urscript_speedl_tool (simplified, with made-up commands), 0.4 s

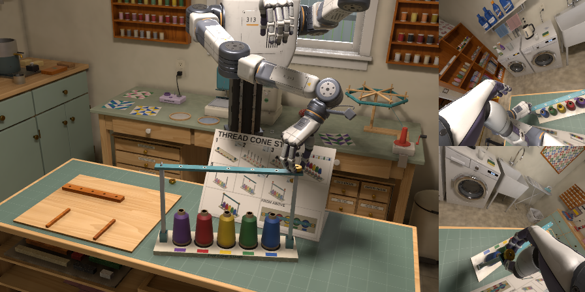R 229 549 1117, 0 100 0, -86 0 -50, 19, tips 15 30 124, 24 64 126, 6 64 126, -10 42 56, -22 42 51. L 136 205 1212, 0 100 0, -16 0 99, 96, tips 15 12 123, 21 -106 124, 4 -106 125, -13 -107 122, -28 -104 102. Base. Camera 840, 1 40 92, 100 -2 0

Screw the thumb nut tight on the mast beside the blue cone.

right: speedl(in_tool([-0.001, 0.000, 0.000, 0.00, 0.00, -0.02]), a=5)
right: rq_move(168)
right: set_thumb([-0.002, -0.026, 0.003])
right: set_index([0.002, 0.020, 0.002])
right: set_middle([0.000, 0.023, 0.002])
right: set_ring([0.001, -0.003, 0.009])
right: set_little([0.000, -0.003, 0.007])
left: speedl(in_tool([0.000, 0.000, 0.000, 0.00, 0.00, 0.00]), a=5)
left: rq_move(0)
left: set_thumb([0.000, 0.000, 0.000])
left: set_index([0.000, 0.000, 0.000])
left: set_middle([0.000, 0.000, 0.000])
left: set_ring([0.000, 0.000, 0.000])
left: set_little([0.000, 0.000, 0.000])
set_base([0.000, 0.000, 0.000])
